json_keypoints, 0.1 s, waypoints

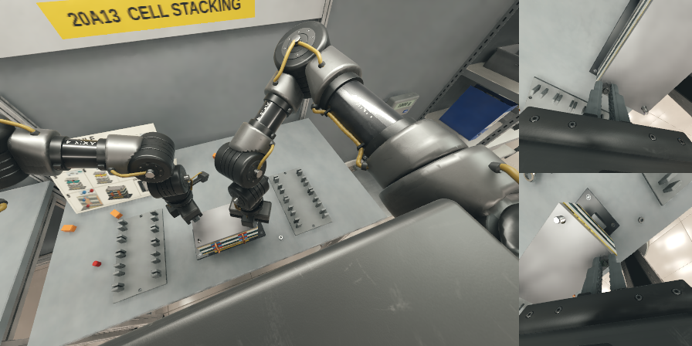R 339 -84 1020, 0 0 -100, -53 -85 0, 12. L 426 86 1021, 0 -1 -100, -95 -31 0, 12. Base. Camera 118 -26 1603, 55 -21 -81, -35 -94 0
{"right": {"points": [339.3, -83.6, 1139.9, 347.5, -70.2, 1019.9, 330.5, -97.5, 1020.0]}, "left": {"points": [425.8, 87.3, 1140.6, 410.7, 81.2, 1020.6, 441.2, 91.2, 1020.6]}, "base": [0.0, 0.0, 0.000]}

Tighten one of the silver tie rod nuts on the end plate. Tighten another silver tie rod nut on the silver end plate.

{"right": {"points": [339.6, -83.8, 1139.9, 349.3, -82.8, 1019.9, 329.3, -84.6, 1020.0]}, "left": {"points": [425.7, 87.7, 1140.2, 418.5, 92.9, 1020.1, 435.0, 81.4, 1020.3]}, "base": [-0.1, 0.0, 0.000]}
